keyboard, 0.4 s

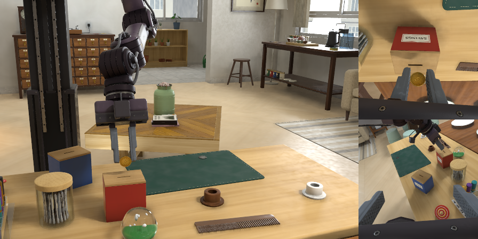R -533 121 878, 90 43 6, -1 16 -99, 110. L -113 295 775, 12 90 -43, 98 -3 21, 24. Base. Camera 419, 0 26 96, 100 -1 0

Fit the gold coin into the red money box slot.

L> a5 f8 s5 i3 q3 j2 x6
